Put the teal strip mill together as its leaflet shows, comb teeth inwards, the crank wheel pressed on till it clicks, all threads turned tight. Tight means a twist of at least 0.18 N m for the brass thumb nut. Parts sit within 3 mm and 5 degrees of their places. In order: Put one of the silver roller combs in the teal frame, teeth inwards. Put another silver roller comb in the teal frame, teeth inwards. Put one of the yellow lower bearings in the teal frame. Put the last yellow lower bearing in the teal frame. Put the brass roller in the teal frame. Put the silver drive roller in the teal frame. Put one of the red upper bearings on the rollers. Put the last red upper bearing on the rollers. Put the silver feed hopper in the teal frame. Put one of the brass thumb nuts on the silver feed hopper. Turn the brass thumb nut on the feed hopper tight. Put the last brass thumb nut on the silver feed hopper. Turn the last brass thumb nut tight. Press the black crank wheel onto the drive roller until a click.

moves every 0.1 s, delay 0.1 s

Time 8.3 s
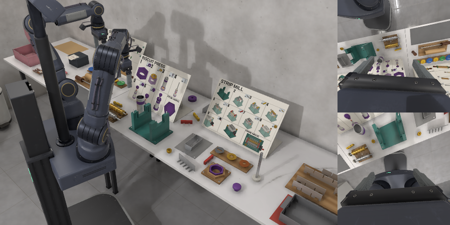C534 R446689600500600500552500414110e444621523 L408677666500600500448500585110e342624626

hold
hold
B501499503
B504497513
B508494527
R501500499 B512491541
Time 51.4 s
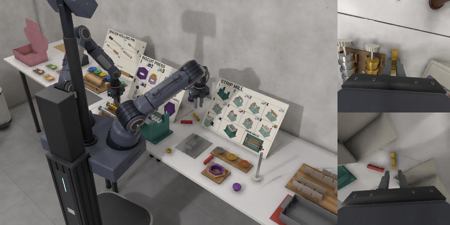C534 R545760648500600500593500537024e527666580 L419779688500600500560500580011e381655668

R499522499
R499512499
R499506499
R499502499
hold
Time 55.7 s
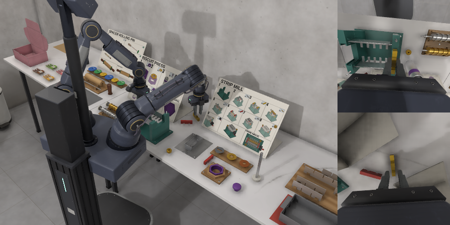C534 R545771648500600500593500537024e528672583 L462747633500600500427500568011e407632626

L498505500
L498505499
L498505499
L499505500
L499505500
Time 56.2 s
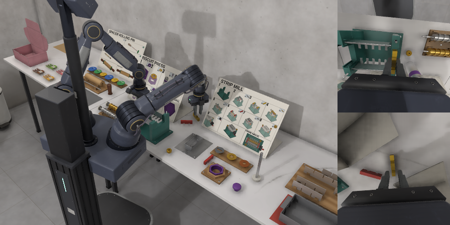C534 R545771648500600500593500537024e528672583 L462750633500600500427500568011e409633627

L499505500
L498505499
L499504499
L499504500
L499505500
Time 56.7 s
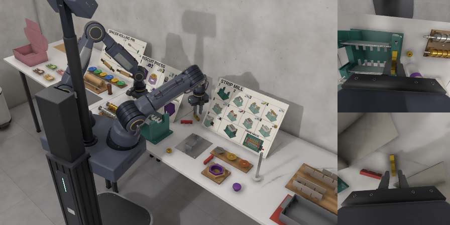C534 R545771648500600500593500537024e528672583 L462753633500600500427500568011e411634627

L499505499
L499505499
L499505500
L499505500
L499505499
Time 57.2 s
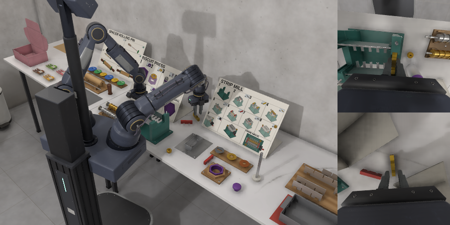C534 R545771648500600500593500537024e528672583 L462756633500600500427500568011e413636628

L498505499
L498504500
hold
hold
hold
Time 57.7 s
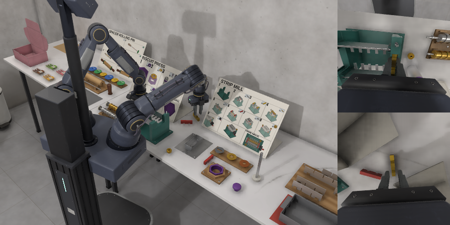C534 R545771648500600500593500537024e528672583 L462758633500600500427500568011e415637628

hold
L499500499500500500510
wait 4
L499499500
hold
hold
R498501500 L499496500
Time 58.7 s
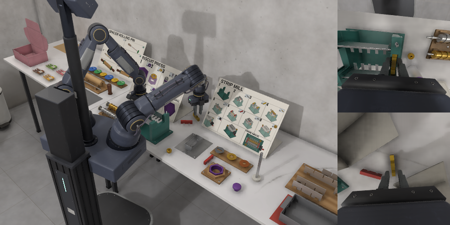C534 R545771648500600500593500537024e528672583 L462758633500600500427500568021e415637628

R498504500 L499492500
R498509500 L499484499
R498512500 L498477500500500500511
R498512500 L495472503
R498512500 L490471507500500500539
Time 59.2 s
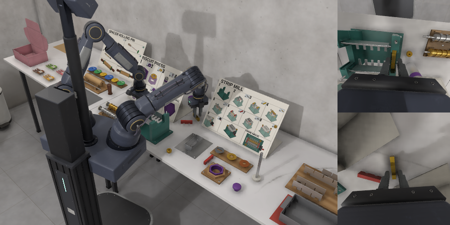C534 R544776648500600500593500537024e528674584 L461750633500600500427500568021e411634627

R499508500 L480478515
R499504500500500500476 L471487523500500500540
L463498529500500500540
L461507532500500500532
L460514533
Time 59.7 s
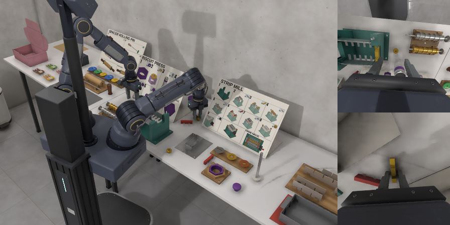C534 R544779648500600500593500537024e529677585 L448743645500600500427500568068e396628630

L460519532
L462523529
L464527529
L468529526
L473529521
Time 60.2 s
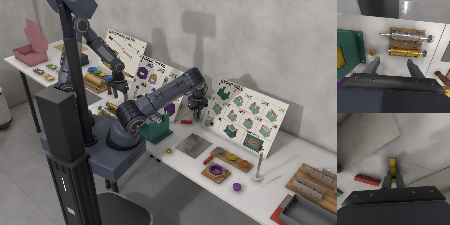C534 R544779648500600500593500537011e529677585 L428756662500600500427500568079e389631641

L482524514
L488519508
L494512503
L498507501
hold
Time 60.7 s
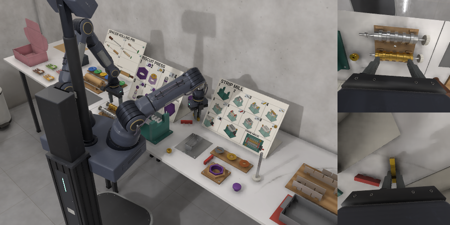C534 R544779649500600500593500537011e529677585 L420767668500600500427500568079e391638649

hold
hold
R499497499
R499493499
R499485500
R499477500
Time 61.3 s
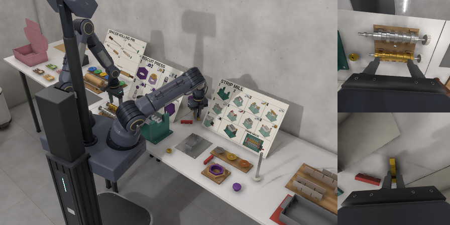C534 R544778648500600500593500537011e529676585 L420767668500600500427500568079e391638650

R499468499
R498462498500501500500
R494460496500503500500e495479489
R488460492500506500500e494476486
R480465485500511500500
